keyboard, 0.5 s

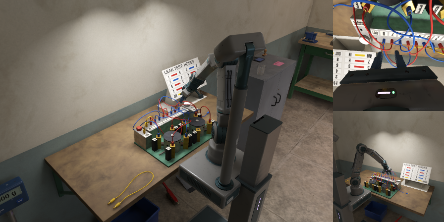R 121 865 1580, -33 86 39, -62 12 -78, 35. Base. Camera 1094, 1 52 86, 100 -1 0

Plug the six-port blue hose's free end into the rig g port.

> d96 f3 w90 i5 q16 l23
